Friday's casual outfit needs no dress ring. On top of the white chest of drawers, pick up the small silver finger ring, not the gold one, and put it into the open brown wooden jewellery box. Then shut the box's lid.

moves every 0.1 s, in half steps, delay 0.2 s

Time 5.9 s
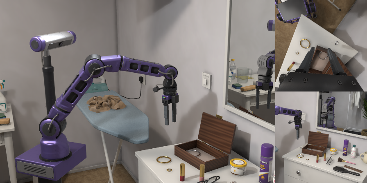C515 R539651659501600498568501574046e450573647

R553578551500504498500
R549582548
R542582542
R531568531
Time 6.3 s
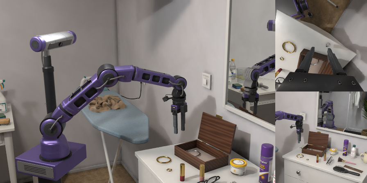C515 R551667671502600497570501571046e464586653

R520546518
R511524509
R506514503
R502506502
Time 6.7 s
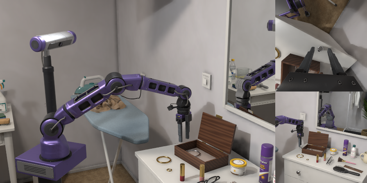C515 R557680677502600497570501571046e472597658

hold
hold
hold
R498504498
R495508494500502498500
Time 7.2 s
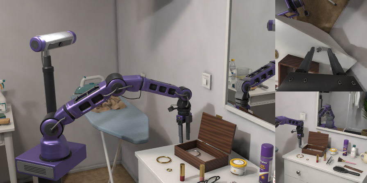C515 R557681677502600498570500571046e473598658

R495508492
R499508494
R504510496
R504510496
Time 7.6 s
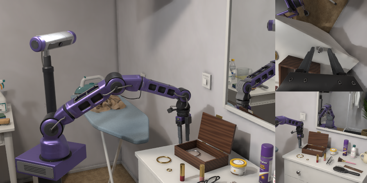C515 R557683676503600497571500570046e472597657

R504508496
R504510496
R504512496
R504512496
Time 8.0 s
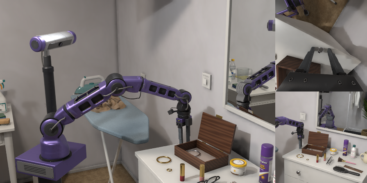C515 R557685675503600497571500570046e473598657

R500500500
hold
hold
hold
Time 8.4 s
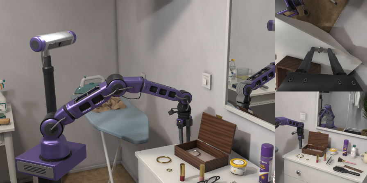C515 R558685675503600497571500570046e473599657

hold
hold
R500500500500500500460
R500500502500500500460
R500500502500500500463
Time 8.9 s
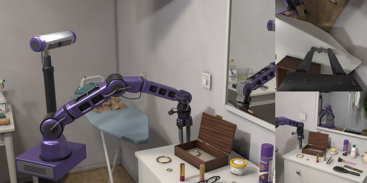C515 R558685675503600497571500570045e473598657

hold
hold
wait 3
R500482496500498500500
R501460492500496500500
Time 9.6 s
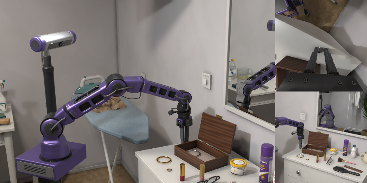C515 R558685675503600497571500570022e473598657

R504434484500486498500
R508420475500476496500
R512420457498470496500
R516434438498466496500
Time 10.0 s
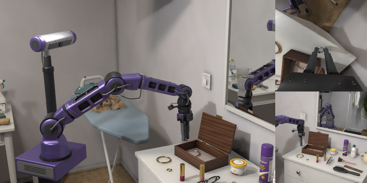C515 R558675673504600498566499576022e471596656

R522456420498464496500
R525474409498464496500
R527492405496464496500
R527498405495464494500
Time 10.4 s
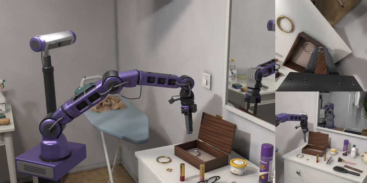C515 R562662658508600498544498590022e470593649

R527504403497464494500
R527510405498464496500
R528518411498468496500
R527524421498476496500
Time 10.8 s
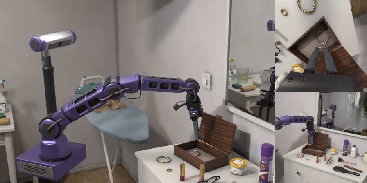C515 R568662637512599499519499598022e472597640

R519526446498486496500
R511522471
R507512487
R505508493500500500500
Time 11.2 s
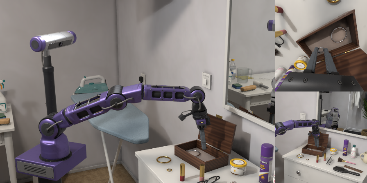C515 R573667623514599500503500600022e476607632

hold
R500500500
hold
hold
R500518500
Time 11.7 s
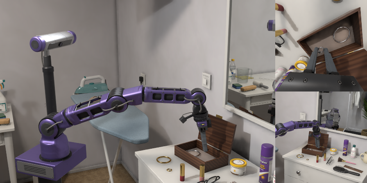C515 R574669622515599500503500600022e477610632

R502536500500500502500
R504544498
R504544498
R502538498
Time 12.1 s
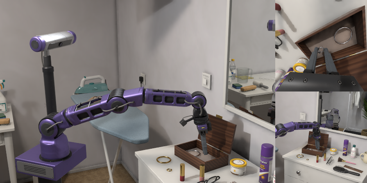C515 R574674622514599500503500600022e477611631

R502532498500500502500
R502522498
R502516500500500500523
R500508500
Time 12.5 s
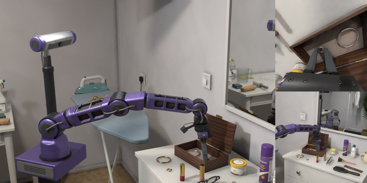C515 R574681621513599500503500600022e478614631

hold
hold
hold
hold
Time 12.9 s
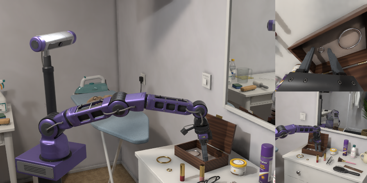C515 R574683621513599500503500600045e479614631

R496480500502504500500
R494456501506510497500
R492428503518524494500
R494410505529538489500
R501398514535546487500
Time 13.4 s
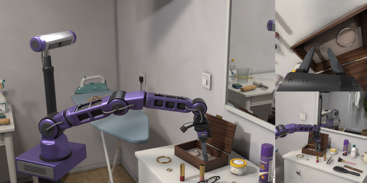C515 R574680621514599501505499600045e477612630

R511394527539552486500
R524400540541554484500
R533404547541554484500
R541408554541552484500
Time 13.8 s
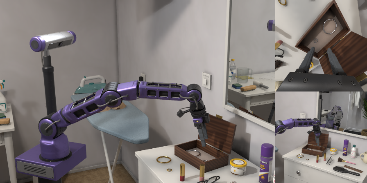C515 R574657625526595518537473589045e471601626

R548420558541550484500
R556458559535544487500
R561498554525534490500
R550522537514518495500
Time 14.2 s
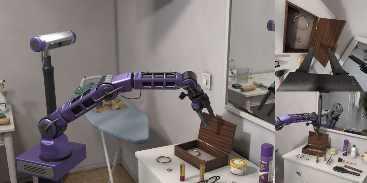C515 R583638636547583531562445556045e466593627

R528520519
R515516507
R508510503
hold
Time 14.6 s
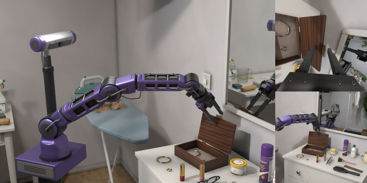C515 R593639644555577532567436538045e470597631

R500500500
hold
hold
R496504496
R489508491500500498500
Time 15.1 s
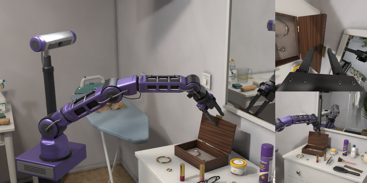C515 R594641645555577532567436539045e471599631

R481502486
R474496484e472470477
R464492479
R455494472500500500485
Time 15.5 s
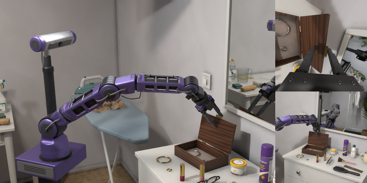C515 R591641643556576532566435539045e468595629

R449496469
R447500471
R445508467502500500500
R440512465504500496500
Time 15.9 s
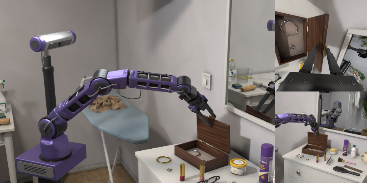C515 R582640638556576532566435539031e459586624

R438526464504500496500
R440538465503500494500
R445552467505500493500
R451560471505500493500
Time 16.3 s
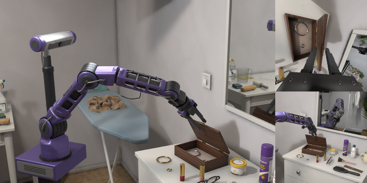C515 R570643630558574533564433537031e447578618

R462568478504498496500
R472570483502498498500
R481564490
R487554493500500500500
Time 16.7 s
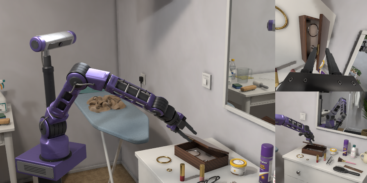C515 R559656624562570536560429535031e439577609

R494540497
R498526498
R498514500
R500508500
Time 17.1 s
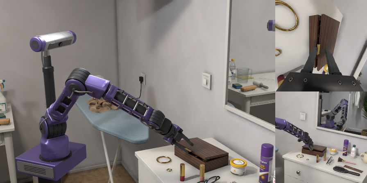C515 R556667622562569536560428535031e439581603

R500504500
R500504500
hold
R500504500
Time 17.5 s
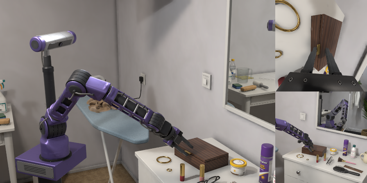C515 R556670622562570536560428535031e439582602

hold
R500504500
R500504500
R500504500
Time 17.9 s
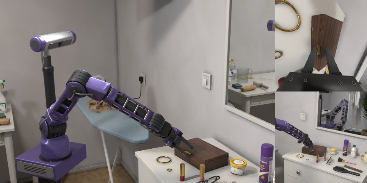C515 R556670622562570536560428535031e440583602

R500504500
hold
R500502500
hold
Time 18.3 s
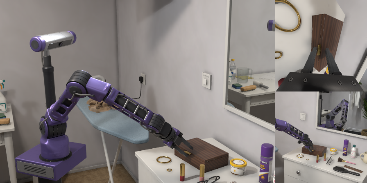C515 R556671622562570536560428535031e440583601

hold
R487486491
R472470483
R458446476
R453428474500500500540
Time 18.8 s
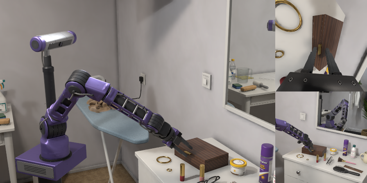C515 R554669621562570536560428535031e439582601

R460416478500500500540
R472416485500500500540
R483430490500500500531
R489452495
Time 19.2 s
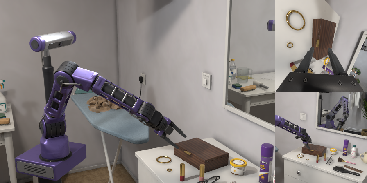C515 R545654616562569536560428535056e427574605

R498478498
R500492500
R500500500
hold
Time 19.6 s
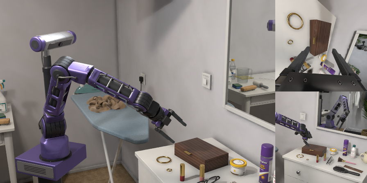C515 R543645615562569536560428535080e423569609

hold
hold
hold
hold
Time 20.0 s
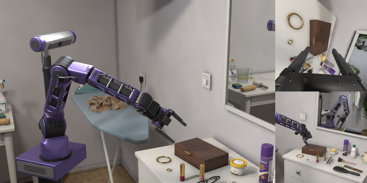C515 R543645615562569536560428535080e423569609

hold
hold
hold
hold
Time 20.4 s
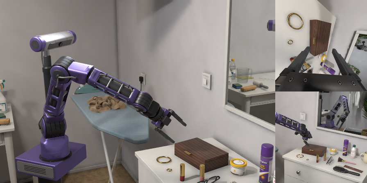C515 R543645615562569536560428535080e423569609

done
